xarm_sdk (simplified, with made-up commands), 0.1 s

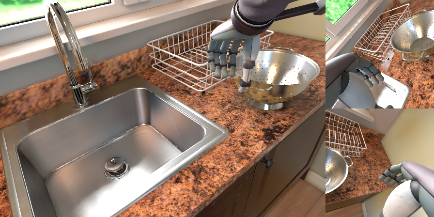R 481 88 1362, 0 0 -100, 100 0 0, 114, tips 15 -24 137, 21 109 141, 4 109 141, -13 110 136, -28 111 118. L 316 482 1238, 3 1 -100, -98 -21 -3, 54, tips 15 -8 139, 21 -77 141, 4 -77 141, -12 -78 136, -27 -77 121. Camera -124 578 1484, 80 13 -59, 10 -99 -9
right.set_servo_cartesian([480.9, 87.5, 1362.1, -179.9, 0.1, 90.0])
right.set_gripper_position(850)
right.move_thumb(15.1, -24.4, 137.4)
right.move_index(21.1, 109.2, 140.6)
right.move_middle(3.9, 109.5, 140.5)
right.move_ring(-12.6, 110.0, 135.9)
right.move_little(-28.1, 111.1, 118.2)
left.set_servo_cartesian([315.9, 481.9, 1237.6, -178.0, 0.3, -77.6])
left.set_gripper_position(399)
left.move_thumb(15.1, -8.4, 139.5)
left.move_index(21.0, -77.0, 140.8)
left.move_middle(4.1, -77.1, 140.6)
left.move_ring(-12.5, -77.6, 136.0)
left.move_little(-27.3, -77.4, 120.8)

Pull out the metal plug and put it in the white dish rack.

right.set_servo_cartesian([480.9, 87.4, 1362.1, -180.0, 0.0, 90.0])
left.set_servo_cartesian([328.7, 539.3, 1189.7, -177.0, 0.6, -73.6])
left.set_gripper_position(321)
left.move_thumb(15.1, -13.5, 139.5)
left.move_index(21.0, -72.0, 140.8)
left.move_middle(4.1, -72.1, 140.6)
left.move_ring(-12.5, -72.6, 136.0)
left.move_little(-27.3, -72.4, 120.8)
